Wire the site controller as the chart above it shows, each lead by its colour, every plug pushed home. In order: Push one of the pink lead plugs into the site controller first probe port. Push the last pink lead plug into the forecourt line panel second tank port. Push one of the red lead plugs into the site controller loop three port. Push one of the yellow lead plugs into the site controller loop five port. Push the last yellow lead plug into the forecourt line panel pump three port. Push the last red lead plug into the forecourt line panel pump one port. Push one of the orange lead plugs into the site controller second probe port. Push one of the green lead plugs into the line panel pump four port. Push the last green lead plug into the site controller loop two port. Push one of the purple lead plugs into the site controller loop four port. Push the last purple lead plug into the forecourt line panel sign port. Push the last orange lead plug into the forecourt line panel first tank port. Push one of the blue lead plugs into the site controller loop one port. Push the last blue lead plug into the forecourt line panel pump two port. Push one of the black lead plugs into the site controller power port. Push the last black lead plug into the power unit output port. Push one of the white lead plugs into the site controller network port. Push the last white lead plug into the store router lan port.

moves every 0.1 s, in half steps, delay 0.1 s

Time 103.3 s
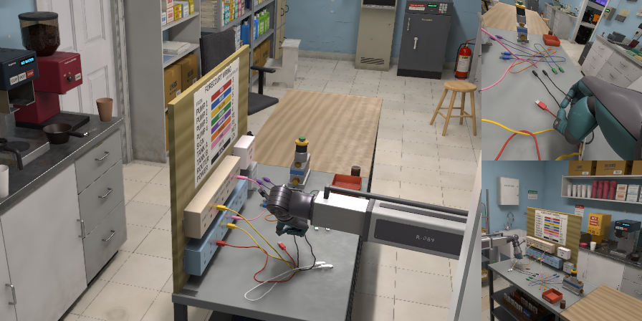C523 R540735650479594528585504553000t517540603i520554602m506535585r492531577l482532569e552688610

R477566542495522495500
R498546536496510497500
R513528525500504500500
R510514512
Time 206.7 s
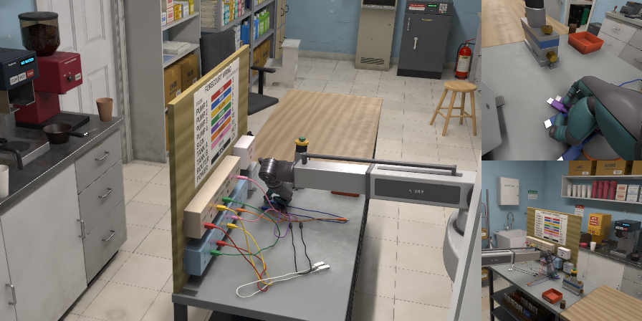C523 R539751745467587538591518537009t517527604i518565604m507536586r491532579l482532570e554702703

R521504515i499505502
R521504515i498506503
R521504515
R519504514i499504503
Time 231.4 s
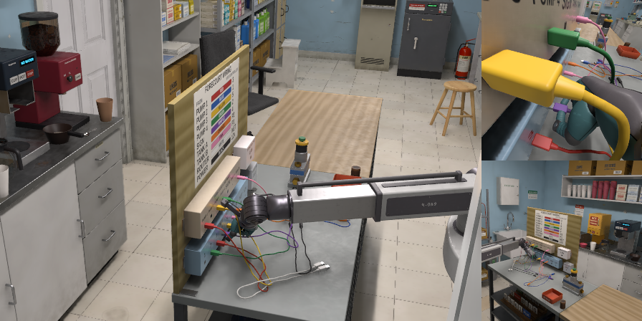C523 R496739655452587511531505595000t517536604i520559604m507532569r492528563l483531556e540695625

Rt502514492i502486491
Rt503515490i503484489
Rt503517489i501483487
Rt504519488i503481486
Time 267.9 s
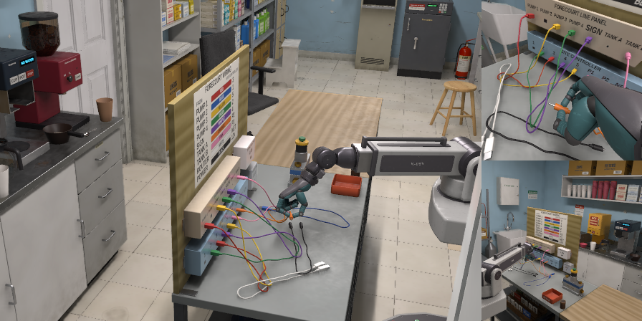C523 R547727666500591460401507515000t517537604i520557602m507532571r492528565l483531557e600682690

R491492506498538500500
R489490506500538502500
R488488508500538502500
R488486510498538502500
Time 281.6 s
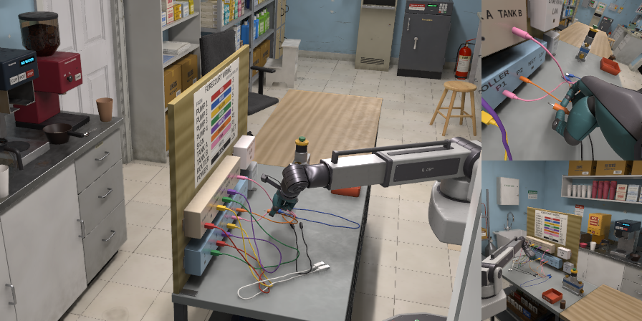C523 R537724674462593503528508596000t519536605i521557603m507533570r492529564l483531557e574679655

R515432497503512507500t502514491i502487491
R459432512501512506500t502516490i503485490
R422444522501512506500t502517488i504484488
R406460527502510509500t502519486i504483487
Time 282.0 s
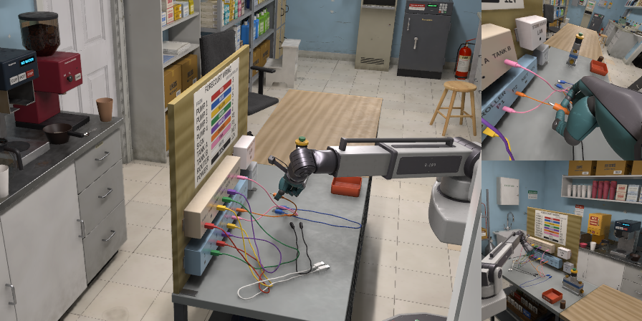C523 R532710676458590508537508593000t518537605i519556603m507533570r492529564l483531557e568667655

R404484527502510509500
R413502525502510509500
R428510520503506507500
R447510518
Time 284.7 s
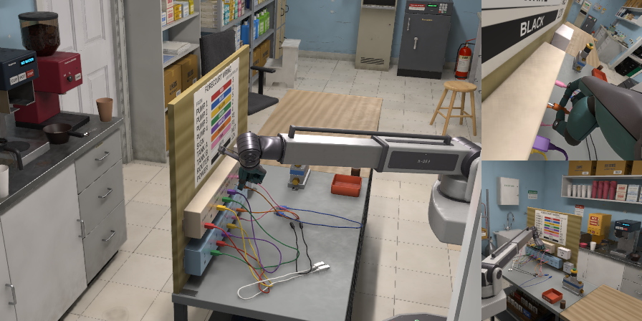C523 R507708683480598504541505591000t518537605i522556603m507532569r492529563l483531556e533662662

R493500505
R495498503
R495498503t502509493m500501501l501500501
hold
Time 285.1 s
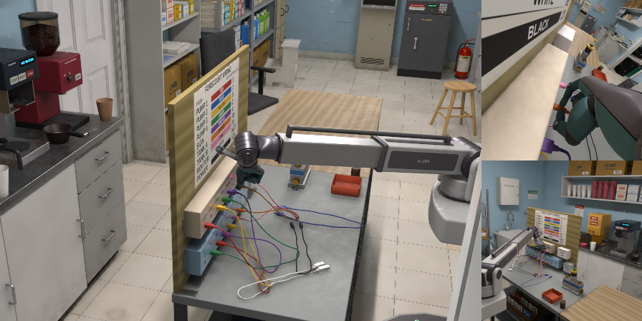C523 R506708683480598504541505591000t517537605i522556603m507532569r492529563l483531556e532662662

hold
Rt503510492i499491494
Rt503512491i500489493
Rt503514490i500487492
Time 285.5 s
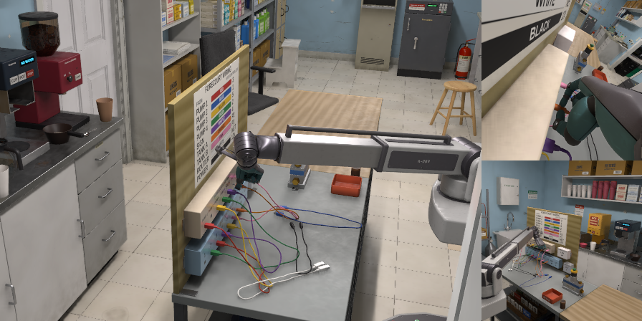C523 R506709683480598504541505591000t518537605i521556603m507533570r492529563l483531556e532662662

Rt503516488i501486490
Rt504518487i504485489
Rt504520485i504483487
hold
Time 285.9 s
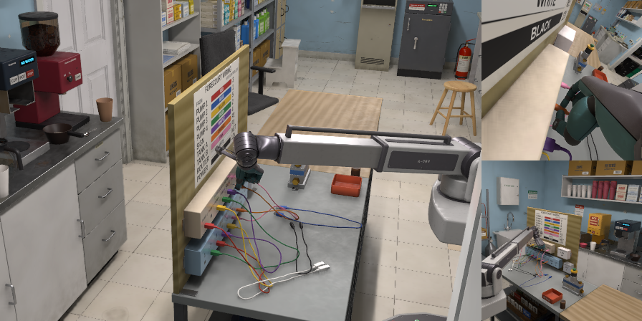C523 R506709683480598504541505591000t518536605i519556604m507533570r492529563l483531556e532662661

Rt503520485
hold
R507500504
R514500501
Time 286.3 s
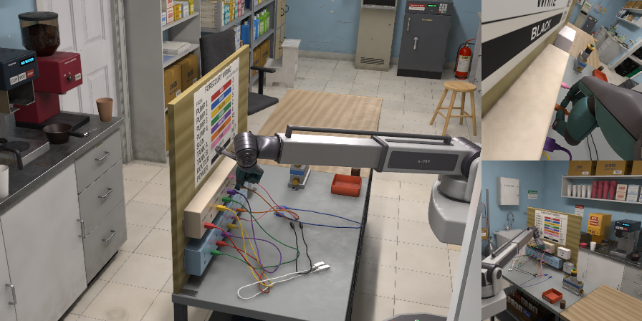C523 R506709683480598504541505591000t518537605i519556604m507533570r492529563l483531556e532662661

R514500501502502511500
R508500500506502520500t501515489i503487491
R506500499507504524500t500511492i502491494m500499499l501500500
R504500501507504526500t500509493i502493495m500500499
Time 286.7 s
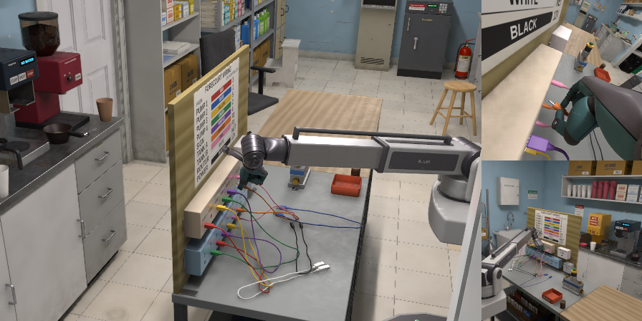C523 R508709683468594508542507591000t519537605i519556604m507532570r492529563l483531556e539664660

R504502501507504524500l501500501
R504502499508504522500i501492495
R502500500505502515500
R502500502
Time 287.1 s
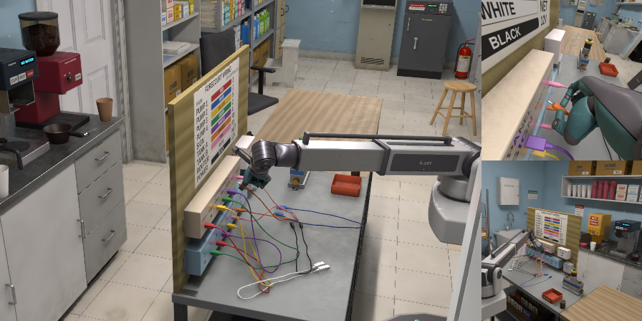C523 R508709682453587513543509590000t519537605i519556603m507532569r492529563l483531556e546667658

hold
hold
hold
R499502504500492498500
R499504504502482498500
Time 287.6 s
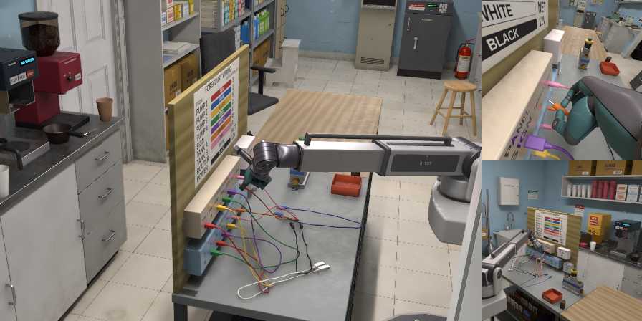C523 R508709682453587513542509590000t519537605i519556603m507532569r492529563l483531556e547667658

R499504504502480500500
R499504504502480500500
R499504504504480499500
R500504502504482499500
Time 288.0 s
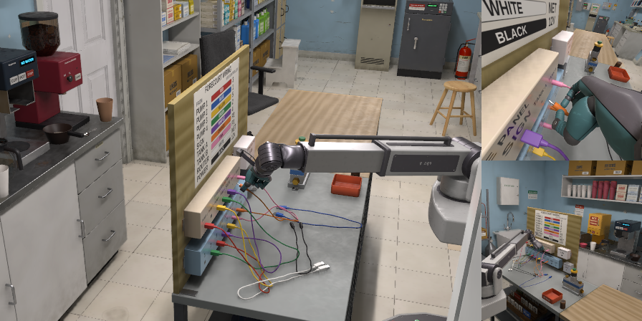C523 R508710683452588508528507596000t519537605i519556603m507532569r492529563l483531556e552669660

R500502502502488500500
Rt499509494
hold
hold
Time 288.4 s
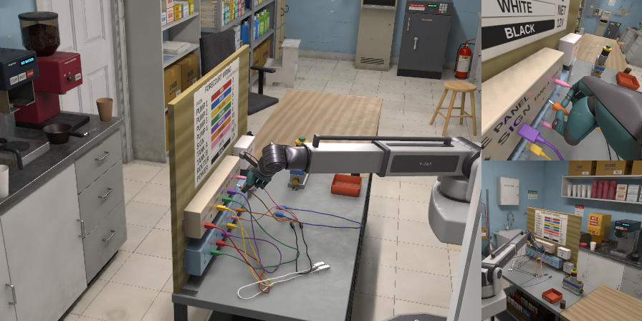C523 R508710683452587506521505598000t519537605i519556604m507532569r492529563l483531556e553670660

hold
hold
R497494504496500489500
R495492503492500478500
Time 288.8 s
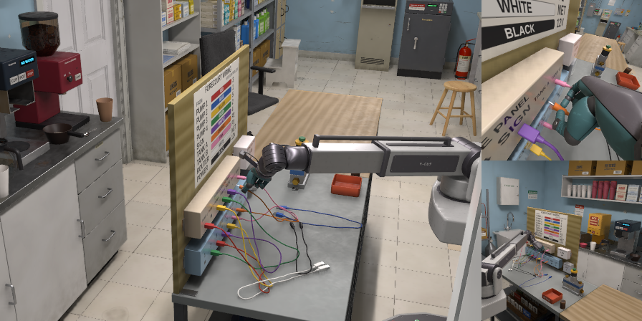C523 R508710683453588505521505598000t518537605i519556604m507532569r492529563l483531556e552668661

R493492503491500474500
R495492503493500474500
R495490503493500474500
R495492503493500476500
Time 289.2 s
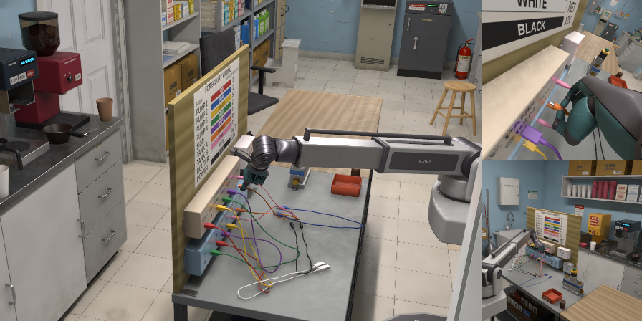C523 R508709683471596500522507597000t518537605i519556604m507532569r492529563l483531556e542663662

R493496505495500487500
R491498504
R493500505
R493500505
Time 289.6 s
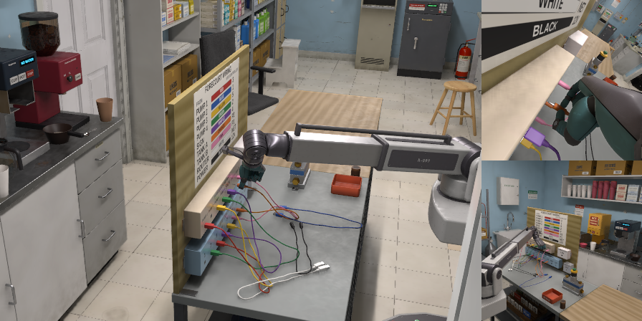C523 R507708683479598497522508597000t518537605i519556604m507532569r492529563l483531556e538661664

hold
R495498503
hold
hold
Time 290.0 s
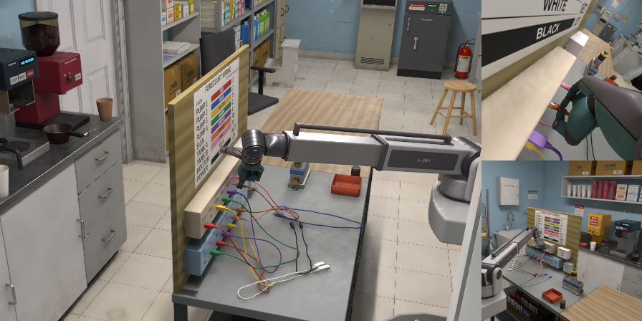C523 R506708683479598497523508597000t518537605i519556604m507532569r492529563l483531556e537661664

hold
Rt499509494i502491494
hold
hold
R493498503502500502500t500510493i502489493m500500501
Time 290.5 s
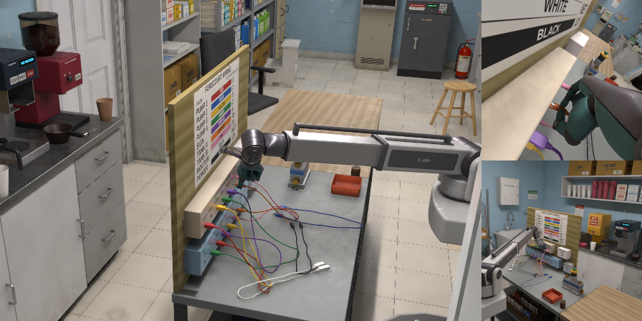C523 R506708683479598497523508597000t517537605i520556604m507532569r492529563l483531556e537661664

R489498504503502505500t501512491i502488491
R487498503502504509500t501514490i503486490
R487500503502504511500t502516489i504484488
R485500505503506513500t502518487i504483486
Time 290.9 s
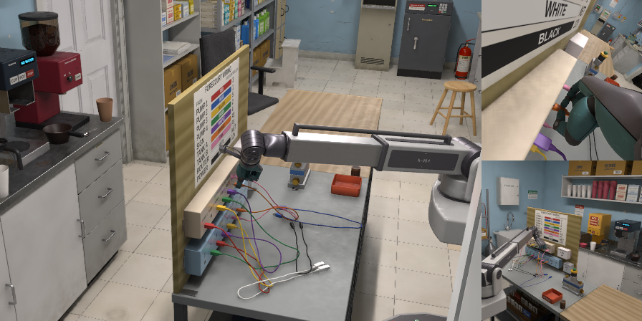C523 R504707684474597499524507597000t516537605i519556604m507532570r492529563l483531556e537662663

R483500505505506513500i504482486
R483500505505506515500
R485500505503506513500
R485500503502504509500
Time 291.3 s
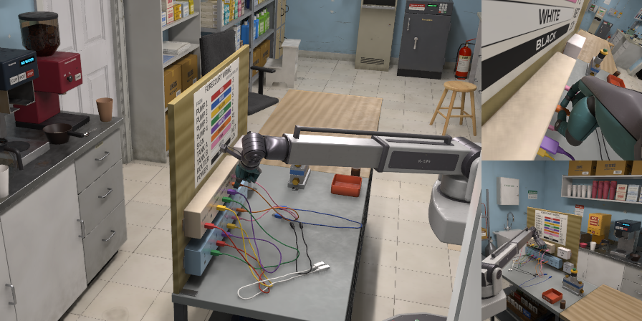C523 R502707684464593504528507596000t514537604i519557604m507532570r492529563l483531556e538664662

hold
hold
hold
R495502503500494500500t505514492i503486490l500500501
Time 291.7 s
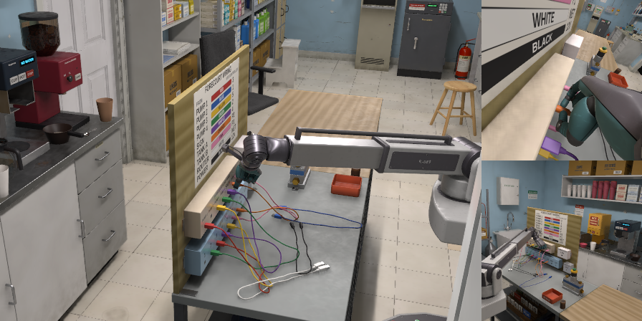C523 R501707684462592505529507595000t513538604i519557604m507532570r492529563l483531556e539664661

R502502502500490500500t502505497i501495497r500500499
R502500502500492498500t499500500i500501500r501500500l501500500
Rt499499500r500501500l501500500
Rr499500500
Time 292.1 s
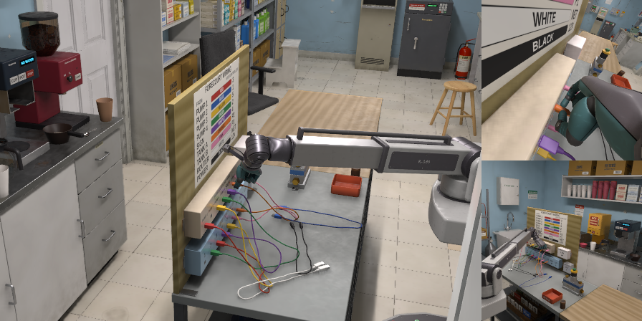C523 R502707684462592504525506597000t513537605i519558604m507532570r493529563l483531556e541664662

R499502504t500498500i500501500r499500500
Rt499496500i499503501
Rt500492501i498508502m500501505r500500503l500499504
Rt502490500i498512501m500502509r500501506l500500509
Rt504494499i499508500m500502511l500500507
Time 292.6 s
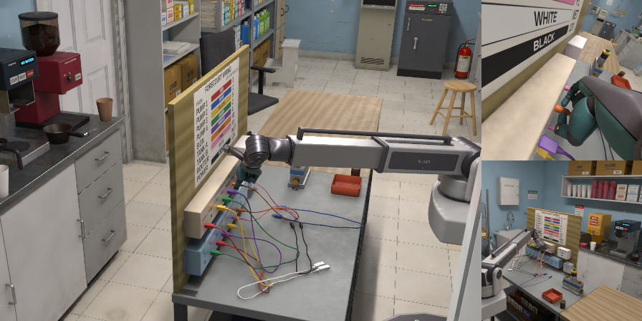C523 R501708684462593504525506597003t513531605i518564606m507533573r492529566l483530558e541664662

Rt504498499i500503500m500502506l500502509
Ri500499500m500501503r500500505
Rt502500500m500501503r499500505l500501505
Rr499500504l500501504
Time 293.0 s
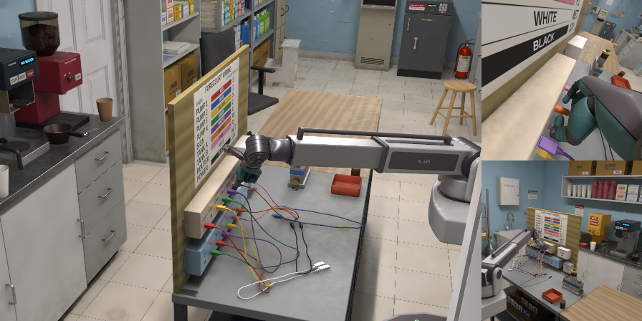C523 R502708684462593504524506597010t517527604i517569606m507535581r492530573l482531567e541664662

Rm500501503r499501503
Rm499501503r500501502l501501502
hold
Rm500501502r500501501
hold
R502496500
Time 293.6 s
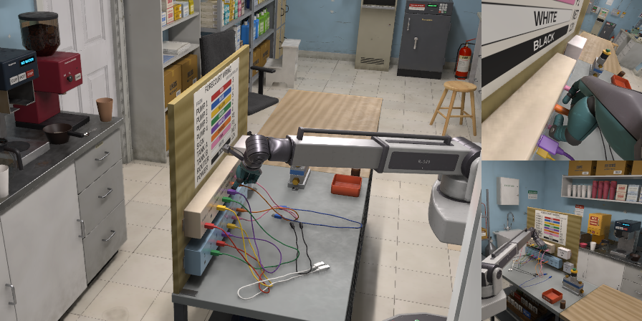C523 R502707684462593504524506597010t518527604i517568606m506536586r491531578l482532570e541664662

R519480498m500500501
R535462499
R548462522
R554474554
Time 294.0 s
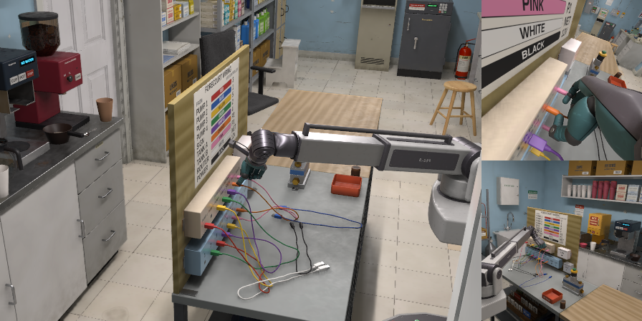C523 R508701685462592504524506597010t518527604i517568606m507536587r491532578l482532570e548659663

R549486580
R538496592
R534500599500500500500
R534500599
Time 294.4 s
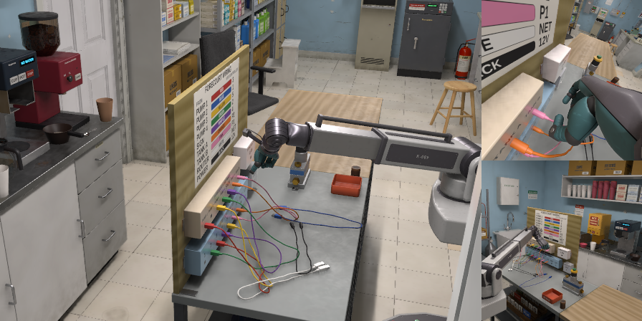C523 R518700704462592503524507597010t518527604i517568606m507536587r491532578l482532570e558658680

R533500597
R532500593
R527500575
R521500557
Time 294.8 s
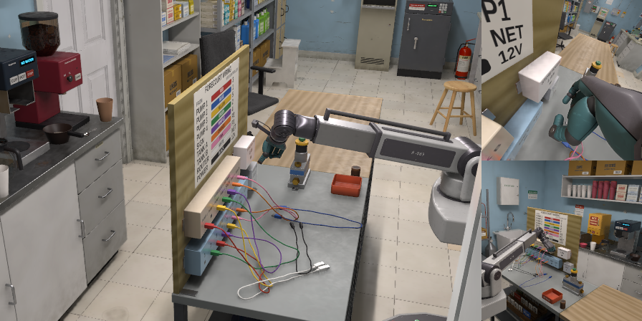C523 R525700724462592503524507597010t518527604i517568606m507536587r491532578l482532570e565658697

R509500533
hold
R500500502
hold
hold
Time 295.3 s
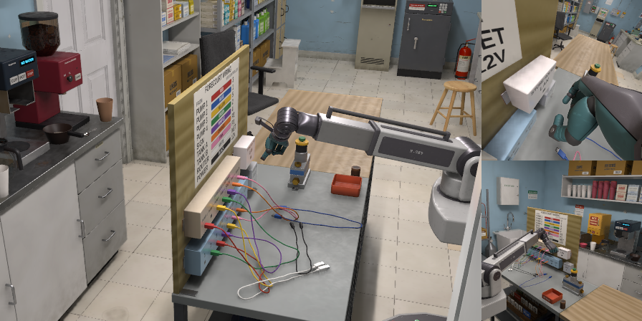C523 R527699728462592503524506597010t518527604i517568606m507536587r491532578l482532570e567658700

B500504500
B499510500
B499518500
B498525500
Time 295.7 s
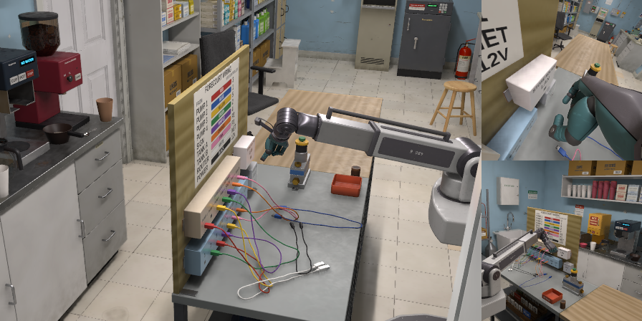C523 R526699724462592503524507597010t518527604i517568606m507536587r491532578l482532570e566658696

B498531500
B498537500
B497543500
R498500500 B497548500
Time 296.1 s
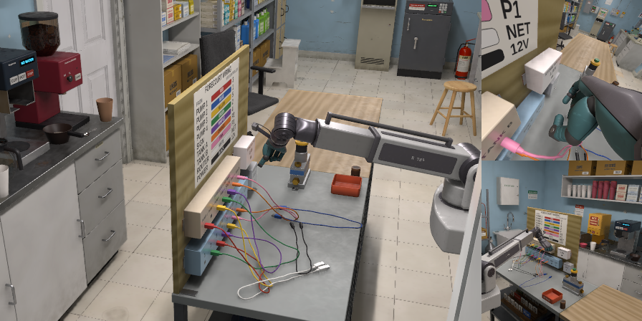C523 R522700708462592503524506597010t518527604i517568606m507536587r491532578l482532570e562658680

B497553500
B496557500
B496559499
B496560499
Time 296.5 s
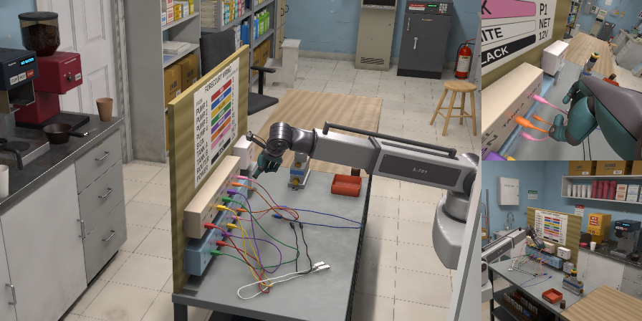C523 R517699684462592504524506597010t518527604i517568606m507536587r491532578l482532570e557658656

B496560500
B496561500
B496560500
B496558500
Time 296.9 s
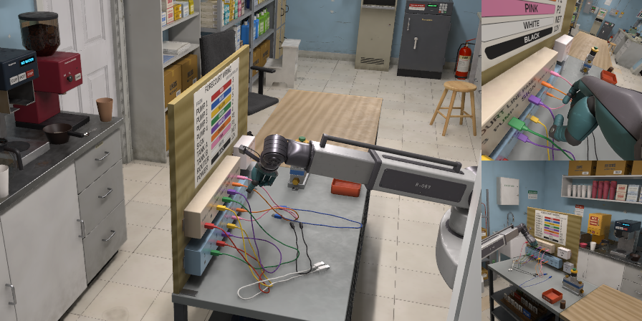C523 R512699657462592504524506597010t518527604i517568606m507536587r491532578l482532570e552658629

B496557500
B497552500
B497548500
B497543499
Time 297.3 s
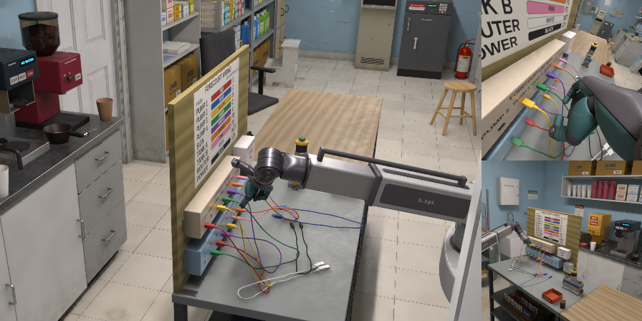C523 R507699634462592504524506597010t518527604i517568606m507536587r491532578l482532570e547658607

B498538499
B498531500
B498524500
B499518500
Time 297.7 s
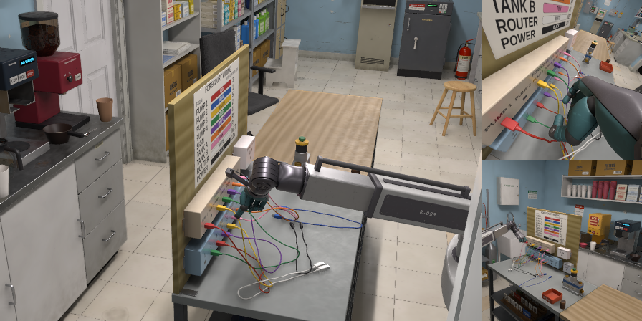C523 R504699620462592504525506597010t518527604i517568606m507536587r491532578l482532570e544658593

B500510500
hold
hold
hold
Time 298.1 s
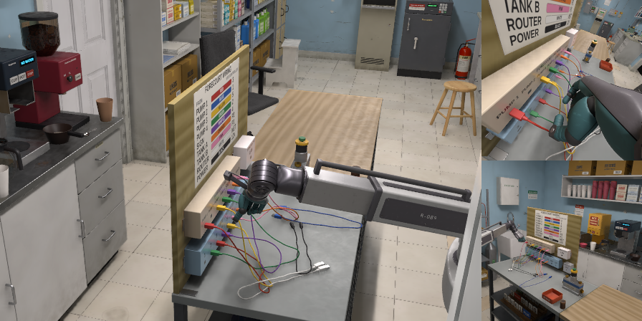C523 R503699618462592504525506597010t518527604i517568606m507536587r491532578l482532570e543658590

hold
hold
hold
hold
R515508526t500502500i501497499
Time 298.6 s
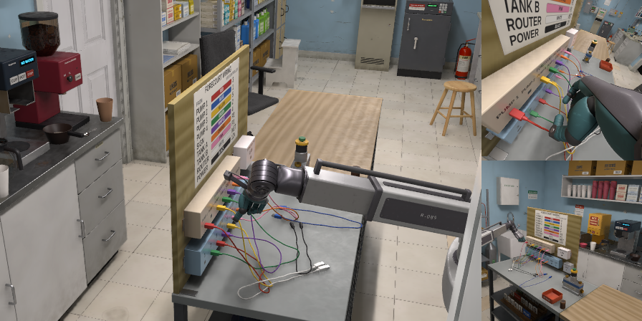C523 R503699618462592504525506597010t518527604i517568606m507536587r491532578l482532570e543658590

R534516552500502500500t500505500i501495499
R546522571i501495499
R553526581502502500500i500495499
R554528585502504500500i500495499
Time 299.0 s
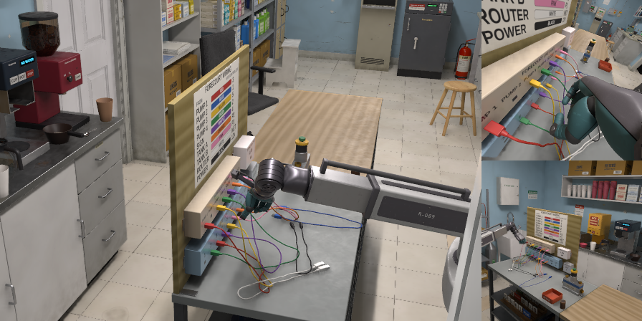C523 R511703630462592504525506597004t518531604i518564605m507536587r491532578l482532570e552663601

R554528585502504502500t500502500
R556528585502504500500t500502500i501496499
R556528585502504500500t500503500
R554526583t499504500i500498500
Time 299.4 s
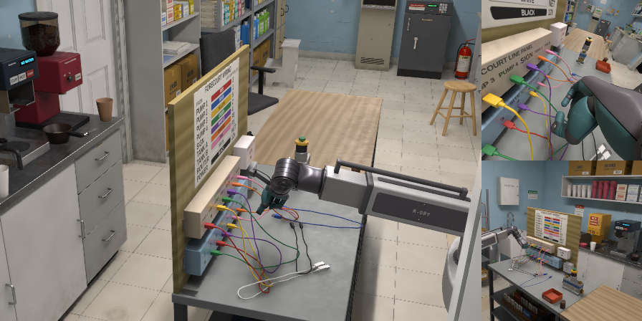C523 R523710648461592506528506596000t518534604i519559603m507536587r491532578l482532570e564668616

R554528583502504500500t500504500
R552528584t500502500
R549528586502504500500t501503498i501495498m500499498r500499498l501500499
R549528586t500499500i500499500m499500500r500500499l500500501
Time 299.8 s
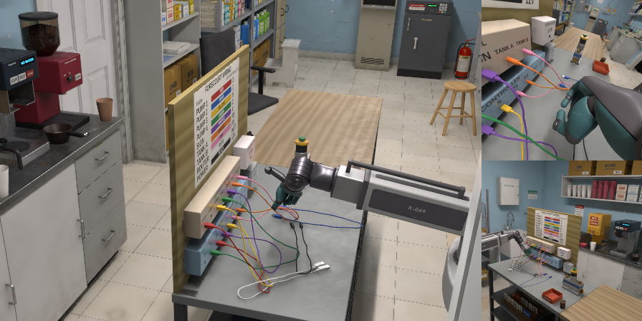C523 R535716667460591507530505595000t518538604i519557604m507536587r491532578l482532570e575674630

R547528590502504500500t500500499i500499499l500500501
R536528591t500500501i500502501m500501501
R525530595502504500500t500501501
R512528599
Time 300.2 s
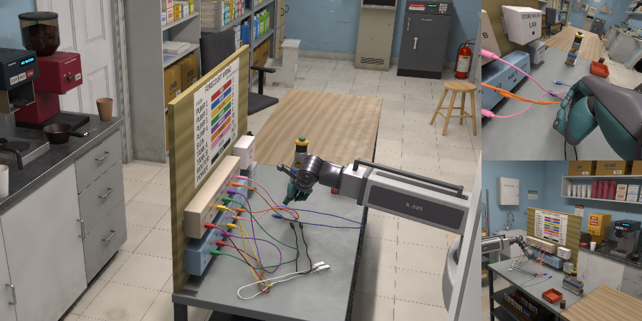C523 R545722687460591509532505595000t518538604i519556603m506536587r491532578l481532571e582679646

R502528598502504500500
R492530598504504501500
R486532597
R483544588502504500500
